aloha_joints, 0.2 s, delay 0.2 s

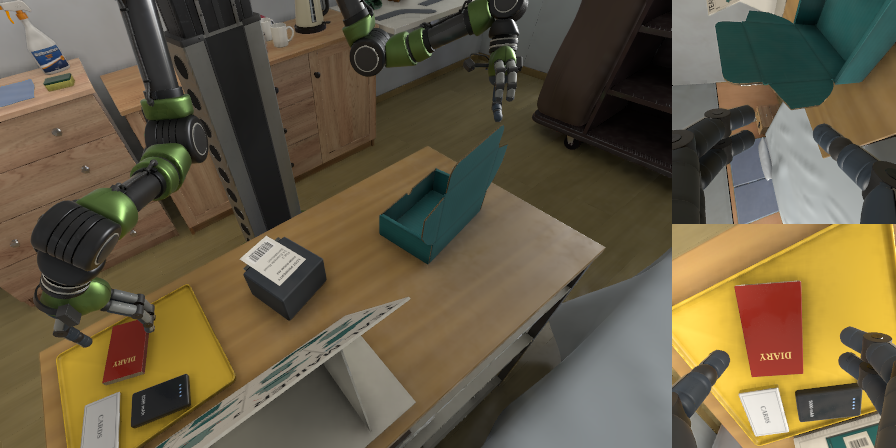R joints 45 10 99 -37 -94 -114, 358 -590 893, 1 1 -100, 48 88 1, 92, tips 0 -55 145, 12 54 147, -12 54 146. L joints 23 17 100 28 -108 -73, 608 255 1034, 48 -79 -38, -14 36 -92, 48, tips 0 33 146, 12 -32 147, -12 -32 146. Torso joints 669. Base. Camera 867 -492 1430, -52 46 -72, 71 70 -8
[0.409, 0.291, 1.754, 0.495, -1.880, -1.281, 0.38, 0.000, 0.033, 0.146, 0.012, -0.032, 0.147, -0.012, -0.032, 0.146, 0.788, 0.167, 1.719, -0.651, -1.637, -1.989, 0.73, 0.000, -0.055, 0.145, 0.012, 0.054, 0.147, -0.012, 0.054, 0.146, 0.669, 0.000, 0.000, 0.000]

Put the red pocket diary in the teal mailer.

[0.408, 0.291, 1.754, 0.494, -1.880, -1.281, 0.38, 0.000, 0.033, 0.145, 0.012, -0.031, 0.147, -0.012, -0.031, 0.147, 0.803, 0.176, 1.669, -0.661, -1.601, -1.966, 0.73, 0.000, -0.055, 0.145, 0.012, 0.054, 0.147, -0.012, 0.053, 0.146, 0.669, 0.000, 0.000, 0.000]
